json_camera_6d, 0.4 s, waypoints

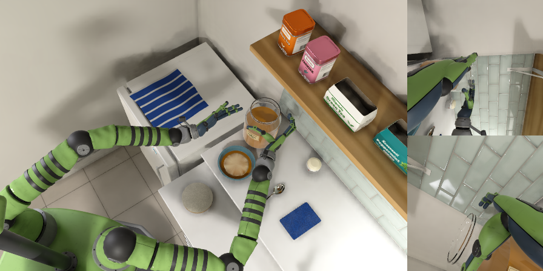R 273 -69 1534, -27 -86 43, 96 -25 11, 118, tips 15 -51 123, 23 134 127, 6 134 127. L 116 -43 1463, 86 12 -50, -46 60 -66, 31, tips 63 -122 85, 27 -162 112, 4 -174 119. Camera 1668, -2 -45 -89
{"right": {"position": [0.273, -0.069, 1.534], "rotation": [-0.012, -0.448, -0.894, 0.961, -0.251, 0.113], "gripper": 0.118, "thumb": [0.015, -0.051, 0.123], "index": [0.023, 0.134, 0.127], "middle": [0.006, 0.134, 0.127]}, "left": {"position": [0.116, -0.043, 1.463], "rotation": [-0.223, -0.795, -0.565, -0.463, 0.596, -0.656], "gripper": 0.031, "thumb": [0.063, -0.122, 0.085], "index": [0.027, -0.162, 0.112], "middle": [0.004, -0.174, 0.119]}}

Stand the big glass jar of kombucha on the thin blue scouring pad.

{"right": {"position": [0.271, -0.075, 1.536], "rotation": [-0.019, -0.446, -0.895, 0.963, -0.248, 0.103], "gripper": 0.118, "thumb": [0.015, -0.041, 0.133], "index": [0.023, 0.122, 0.136], "middle": [0.006, 0.123, 0.136]}, "left": {"position": [0.127, -0.040, 1.461], "rotation": [-0.223, -0.795, -0.565, -0.462, 0.596, -0.656], "gripper": 0.031, "thumb": [0.063, -0.122, 0.085], "index": [0.027, -0.162, 0.112], "middle": [0.004, -0.174, 0.119]}}
